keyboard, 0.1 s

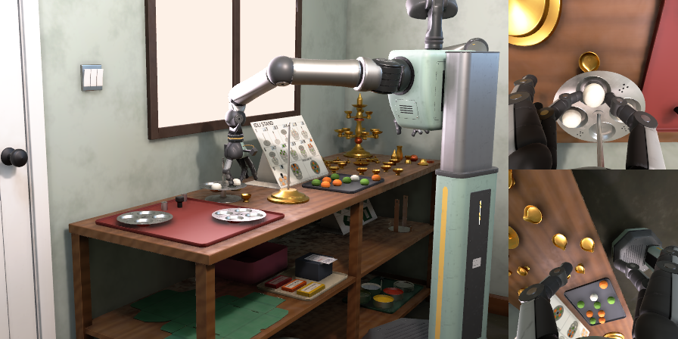R 692 331 2889, 0 100 0, 59 0 -81, 64, tips 0 -42 145, 23 99 132, 0 40 147, -23 99 132. L -67 454 2349, 1 100 1, -66 1 -75, 30, tips 0 25 145, 23 -86 141, 0 -22 146, -23 -87 141. Base. Camera 532, 0 17 98, 100 0 0

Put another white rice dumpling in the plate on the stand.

L> x15
